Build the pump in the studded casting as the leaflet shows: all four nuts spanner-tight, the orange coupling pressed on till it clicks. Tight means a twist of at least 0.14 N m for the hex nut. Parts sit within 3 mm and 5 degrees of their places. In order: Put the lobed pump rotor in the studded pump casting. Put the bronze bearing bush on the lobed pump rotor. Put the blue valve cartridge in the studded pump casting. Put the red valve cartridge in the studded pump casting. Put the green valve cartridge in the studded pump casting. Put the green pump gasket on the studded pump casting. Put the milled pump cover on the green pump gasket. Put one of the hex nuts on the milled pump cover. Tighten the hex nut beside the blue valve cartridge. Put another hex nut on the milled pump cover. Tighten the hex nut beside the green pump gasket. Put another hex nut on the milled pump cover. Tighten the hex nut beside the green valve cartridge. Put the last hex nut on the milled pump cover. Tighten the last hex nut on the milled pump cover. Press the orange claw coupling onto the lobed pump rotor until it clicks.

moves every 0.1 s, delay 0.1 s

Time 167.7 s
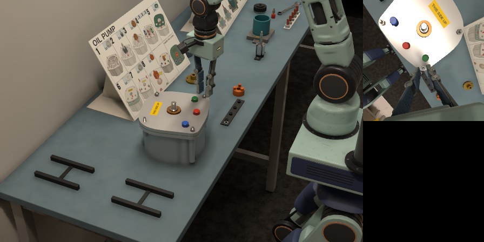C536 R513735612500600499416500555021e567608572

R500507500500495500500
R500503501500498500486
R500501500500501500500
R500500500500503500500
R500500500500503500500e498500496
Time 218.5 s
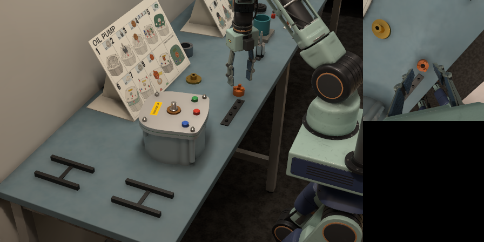C536 R546759668500600500589500546062e547632601

hold
R500505499
R499511499
R499519499500500501500
R499523500
R500520500
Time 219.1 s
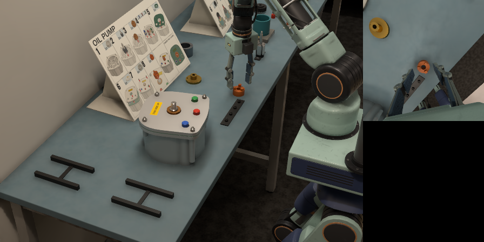C536 R545764667499600500589501545062e546634603

R500513500500500500470
R500507500
hold
hold
hold
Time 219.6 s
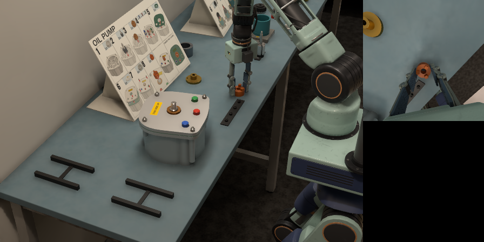C536 R545771667499600500589501545042e545638606

R500494500
R500486500
R500473499
R498463496
R492457489499499500500
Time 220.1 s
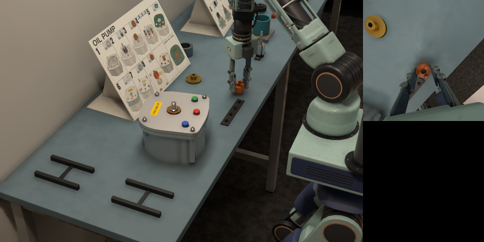C536 R545765667499600501589501545041e547634603

R485458481
R479463473e500478464
R475470467500499499500
R471475463
R470478462
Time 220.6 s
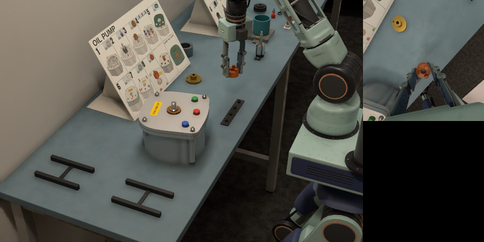C536 R537744656499600500588501547041e549621586

R470480462499499500500
R470480462
R470480462499499500500
R470480461
R470480461499499500500
